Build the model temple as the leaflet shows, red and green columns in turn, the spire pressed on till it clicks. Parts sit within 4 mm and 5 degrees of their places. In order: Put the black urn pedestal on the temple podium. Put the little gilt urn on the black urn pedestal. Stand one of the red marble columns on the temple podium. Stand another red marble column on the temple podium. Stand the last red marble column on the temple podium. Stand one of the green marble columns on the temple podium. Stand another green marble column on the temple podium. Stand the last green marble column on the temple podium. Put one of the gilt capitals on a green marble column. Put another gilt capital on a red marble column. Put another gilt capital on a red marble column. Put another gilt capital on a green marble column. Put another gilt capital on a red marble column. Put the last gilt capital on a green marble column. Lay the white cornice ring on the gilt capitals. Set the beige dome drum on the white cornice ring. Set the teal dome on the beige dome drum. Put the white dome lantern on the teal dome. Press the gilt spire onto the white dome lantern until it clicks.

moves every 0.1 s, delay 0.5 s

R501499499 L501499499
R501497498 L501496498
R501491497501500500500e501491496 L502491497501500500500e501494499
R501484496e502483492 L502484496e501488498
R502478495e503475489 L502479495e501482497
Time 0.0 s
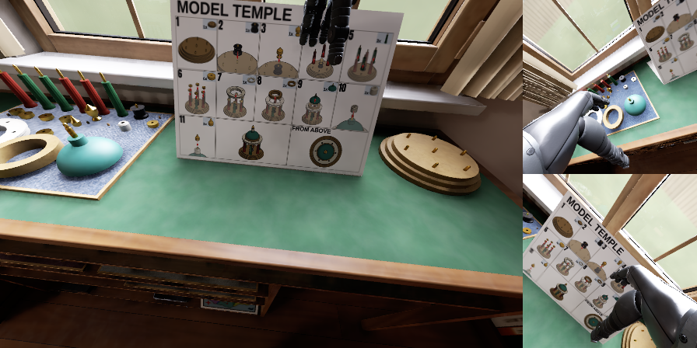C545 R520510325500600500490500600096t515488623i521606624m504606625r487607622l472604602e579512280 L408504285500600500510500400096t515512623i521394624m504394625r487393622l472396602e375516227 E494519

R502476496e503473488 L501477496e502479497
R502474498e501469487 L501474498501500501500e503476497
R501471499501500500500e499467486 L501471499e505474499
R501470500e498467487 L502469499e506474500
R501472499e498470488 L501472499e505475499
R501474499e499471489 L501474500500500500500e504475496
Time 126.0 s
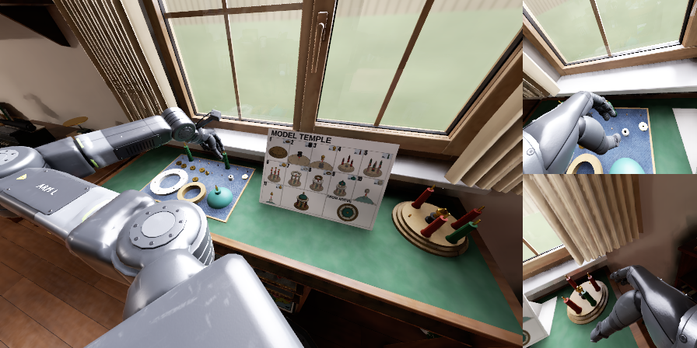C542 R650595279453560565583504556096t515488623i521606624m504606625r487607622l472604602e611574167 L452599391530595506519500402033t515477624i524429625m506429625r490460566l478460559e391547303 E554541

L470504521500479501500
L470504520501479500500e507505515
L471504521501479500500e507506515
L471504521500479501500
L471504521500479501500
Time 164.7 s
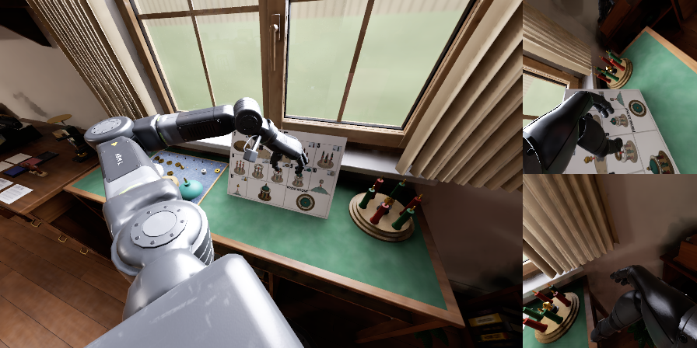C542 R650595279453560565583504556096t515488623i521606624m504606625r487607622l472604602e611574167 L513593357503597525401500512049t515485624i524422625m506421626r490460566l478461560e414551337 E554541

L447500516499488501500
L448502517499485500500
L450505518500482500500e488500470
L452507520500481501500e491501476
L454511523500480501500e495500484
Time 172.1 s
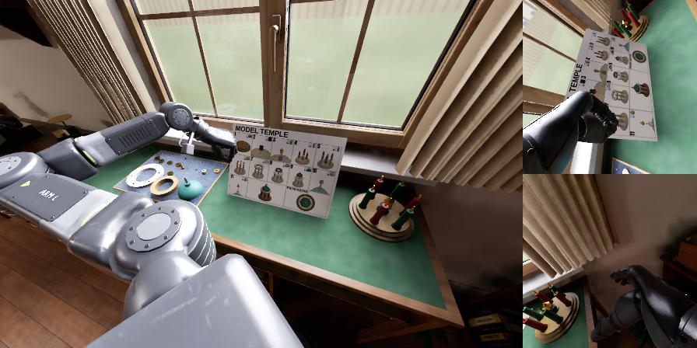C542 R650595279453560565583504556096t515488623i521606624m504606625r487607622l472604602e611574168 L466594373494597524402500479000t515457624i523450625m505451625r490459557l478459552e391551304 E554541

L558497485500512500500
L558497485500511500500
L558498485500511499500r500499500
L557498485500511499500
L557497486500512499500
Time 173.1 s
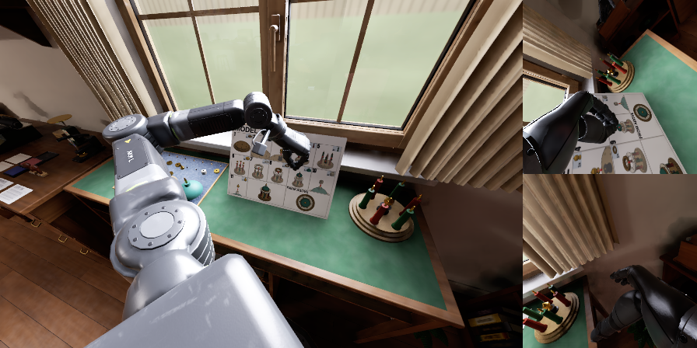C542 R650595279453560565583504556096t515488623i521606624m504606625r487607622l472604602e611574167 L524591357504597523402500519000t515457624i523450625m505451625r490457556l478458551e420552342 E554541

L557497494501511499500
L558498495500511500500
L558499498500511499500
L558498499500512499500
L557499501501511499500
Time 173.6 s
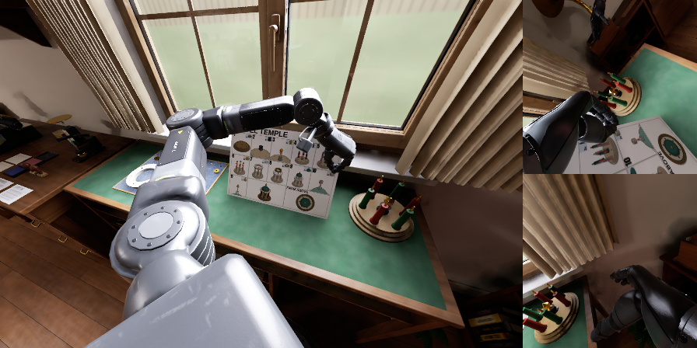C542 R650595279453560565583504556096t515488623i521606624m504606625r487607622l472604602e610574167 L554591352508597522408499538000t515457624i523450625m505451625r490457556l478458551e449555355 E554541

L558499501501511499500e564497483
L555500502501510499500
L551501502501509499500
L541505502500506500500
L532507501
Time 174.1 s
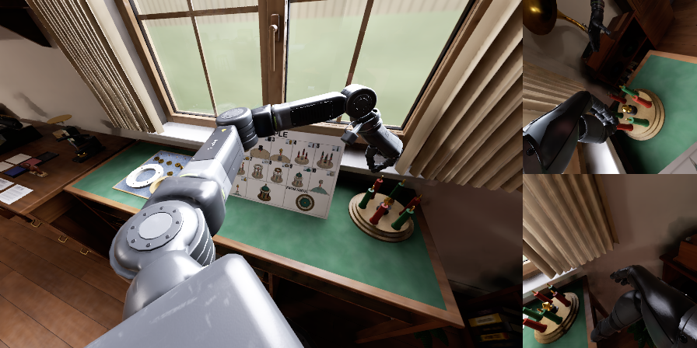C542 R650595278453560565583504556096t515488623i521606624m504606625r487607622l472604602e610574167 L584590350512597519417499556000t515457624i523450625m505451625r490457556l478458551e480556355 E554541

L520511502
L511513501501500499500
L504509501
L500503501
hold
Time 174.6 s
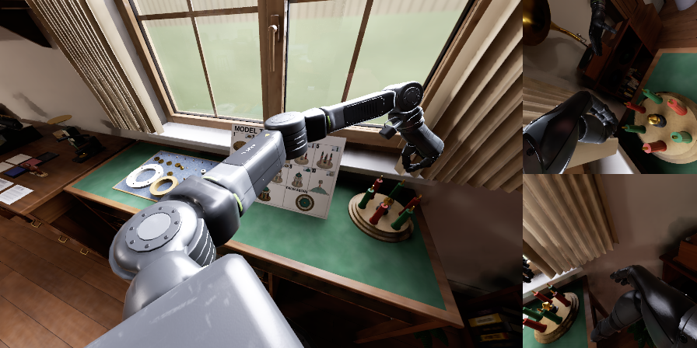C542 R650595278453560565583504556096t515488623i521606624m504606625r487607622l472604602e610574167 L609592351515597517427499568000t515457624i523450625m505451625r490457556l478458551e511555344 E554541

hold
hold
hold
hold
L496498500
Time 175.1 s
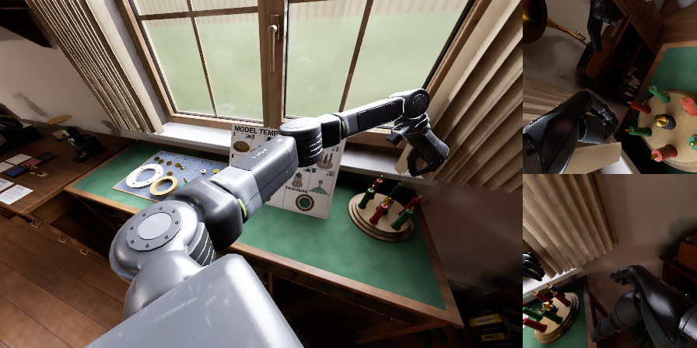C542 R650595278453560565583504556096t515488623i521606624m504606625r487607622l472604602e610574167 L614597351515597518427499568000t515457624i523450625m505451625r490457556l478458551e519556338 E554541

hold
hold
hold
hold
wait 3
Lt501489496i499504499m500504498
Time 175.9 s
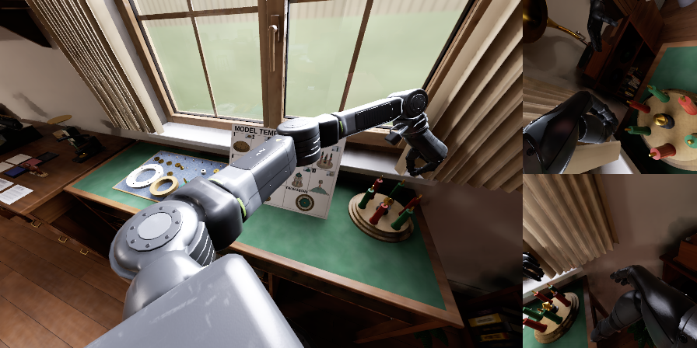C542 R650595278453560565583504556096t515488623i521606624m504606625r487607622l472604602e610574167 L614597352515597518427499568000t515457624i523450625m505451625r490457556l478458551e518556339 E554541

Lt501503501i502489503m500509490
Lt500524504i499467504m499514473r500502502l501501501
Lt498540503i496456501m501509458r500501503l500500503
Lt497548499i491458496m501500463r500502505l501503505
Lt500534496m501493478r500501504l500502504
Lt501520496i495486496r500503504l500501503
Lm500498497r500502504l500500502
Lr500501503
Ll501500502
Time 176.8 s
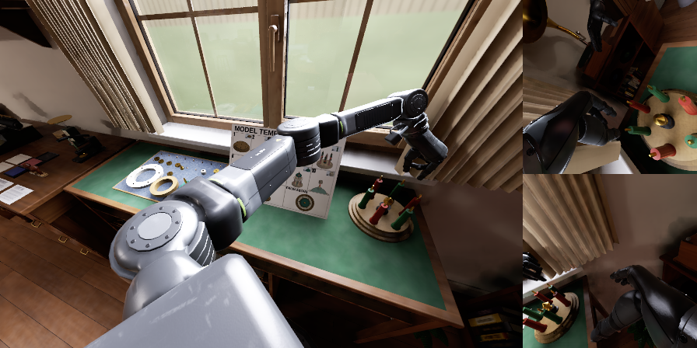C542 R650595278453560565583504556096t515488623i521606624m504606625r487607622l472604602e610574167 L614597352515597518427499568020t515476628i523420630m506464598r490458558l478458552e518556339 E554541

L494499500500499500500t500492501i499504501r500499502l501501502
L482498500500497500500t500486502i499510502
L468498500501495500500t500485501i500513501r500499501
L453497499501492499500t500488500i500514500e444501533
L444497498501491499500t500490500i500511500
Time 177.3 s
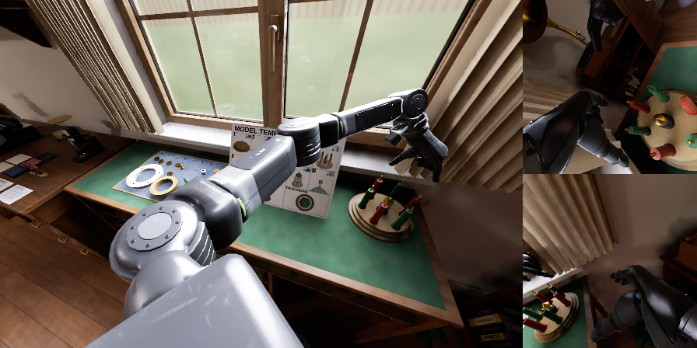C542 R650595278453560565583504556096t515488623i521606624m504606625r487607622l472604602e610574167 L614597352515597518427499568071t515512623i515395624m506457575r490461564l478460557e518556339 E554541

L439497497500490499500t500489500i500512500
L440497497500490500500t500494500i500506500
L441497498500490500500t500496500i500505500
L441497500500490500500t501500500m500500499
L441497501500490500500t501495500i501506500m500500498r500500499l500499499
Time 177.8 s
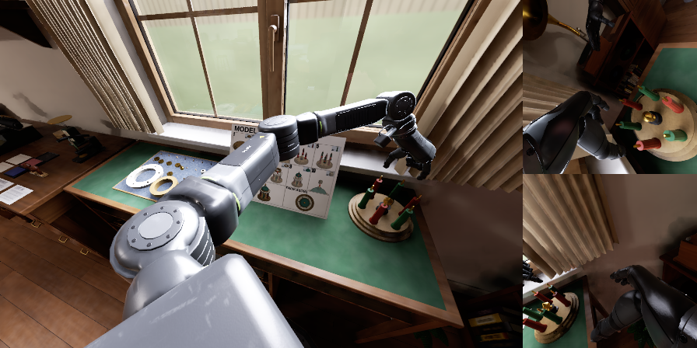C542 R650595278453560565583504556096t515488623i521606624m504606625r487607622l472604602e610574167 L603596352514597520422498563048t515496625i515409625m506457575r490460566l479461559e503558348 E554541

L441497502500491500500t500499500i500501500m500499500r500499500l500500501e442494497
L441497504500491501500t500497500i501504500m500499500r500500499l500500501
L441497506500490501500t500501500i500498500m500500501r500500501
L441499507500490500500i500499500
L442498508501490500500
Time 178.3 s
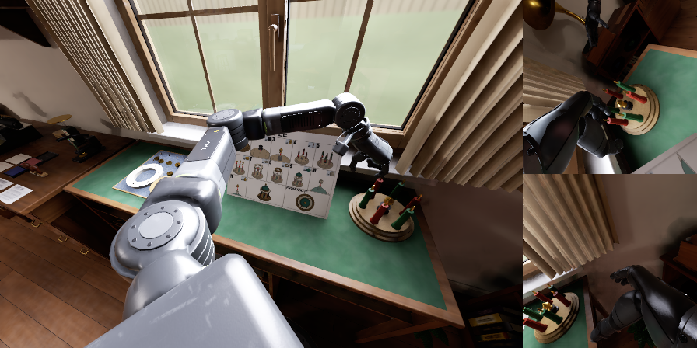C542 R650595278453560565583504556096t515488623i521606624m504606625r487607622l472604602e610574167 L573595351512596524412499548034t515487625i515420625m506457575r490460566l479461559e470557356 E554541

L442498510501490500500
L442498511501490500500
L443498512500490500500
L443498512500490501500e453496464
L444498513501490500500e456498460
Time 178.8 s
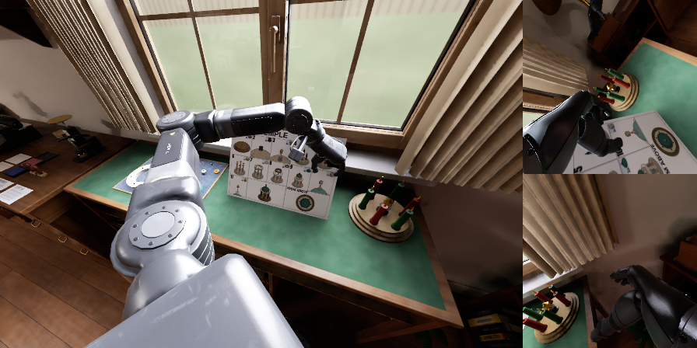C542 R650596279453560565583504556096t515488623i521606624m504606625r487607622l472604602e610574167 L543595353508596526405499532031t515485625i515422625m506457575r490460566l479461560e440555352 E554541

L444499513501490500500
L443498514501490500500
L443499514500490500500
L443499514501490500500e474500457
L446499514501489500500e479501460
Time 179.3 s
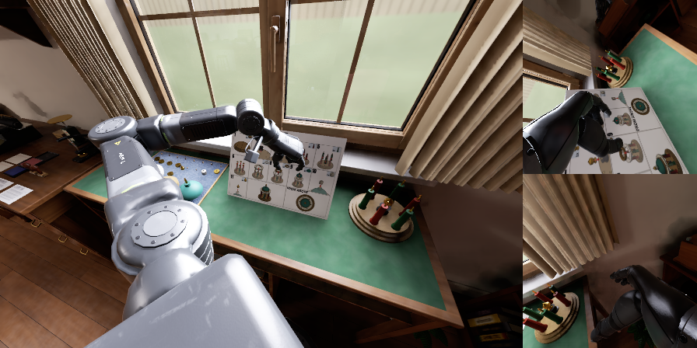C542 R650595279453560565583504556096t515488623i521606624m504606625r487607622l472604602e611574167 L514594360504596529401499515031t515485625i515422625m506457575r490460566l479461560e413551336 E554541

L447501515500486501500e483501464
L451503517500483501500e488501471
L454506519500481500500e491497475
L456510522500480500500e494496481
L459513525500480501500e496497488
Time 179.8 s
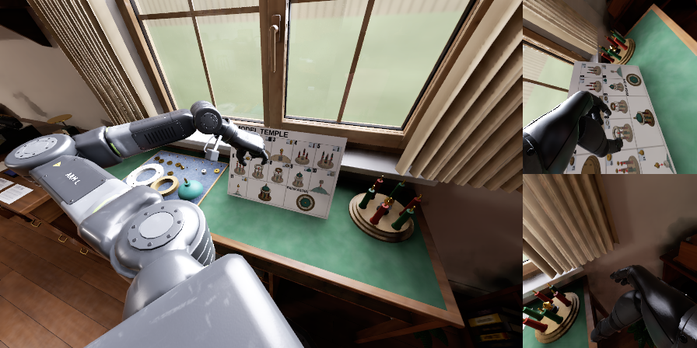C542 R650595279453560565583504556096t515488623i521606624m504606625r487607622l472604602e611574167 L485594367500595530400500497031t515485625i515422625m506457575r490460566l479461560e396550314 E554541

L464516528500480501500e498498496
L468521531500479501500e502496506
L474526532500479501500e504498513
L480530534501480501500e507501520
L486532536501480500500e509503525
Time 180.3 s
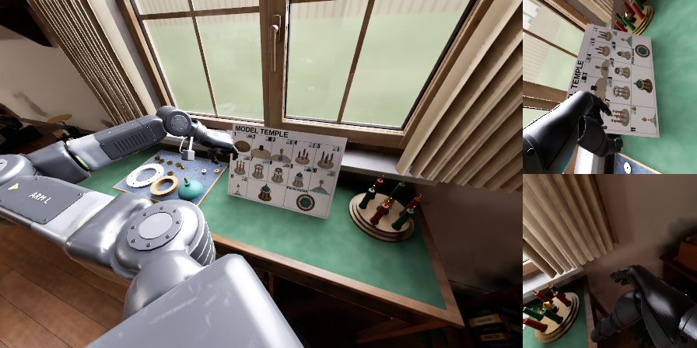C542 R650595279453560565583504556096t515488623i521606624m504606625r487607622l472604602e611574168 L460596376491595529405501468031t515485625i515422625m506457575r490460566l479461560e389549299 E554541

L489534536501480500500e513506531
L490534535501481500500e514508531
L491535531501487501500e516509531
L493533526501493501500e514508525
L496529516
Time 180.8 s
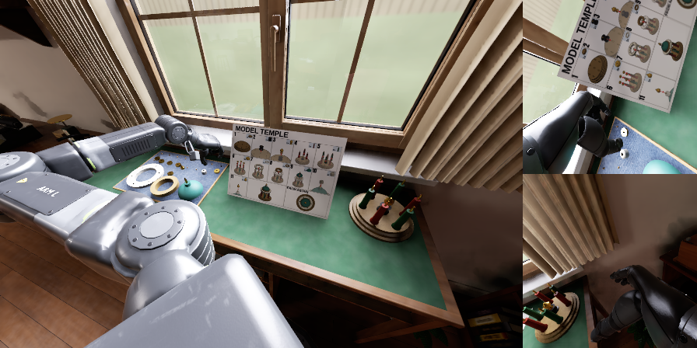C542 R650595279453560565583504556096t515488623i521606624m504606625r487607622l472604602e611574167 L444608392481595524422500437031t515485625i515422625m506457575r490460566l479461560e391549303 E554541

L499520508501499500500
L501510502
hold
L501499499500500500500
hold
